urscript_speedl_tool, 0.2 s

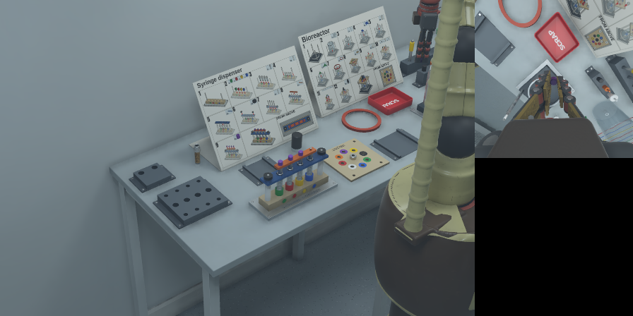R 634 1248 2291, 0 100 1, 3 -1 100, 12. Base. Camera 1460, 0 59 81, 100 1 0

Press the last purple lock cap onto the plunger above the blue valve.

speedl(in_tool([0.154, -0.180, -0.009, 0.00, -0.02, -0.23]), a=5)
rq_move(254)
set_base([0.000, 0.000, 0.00])
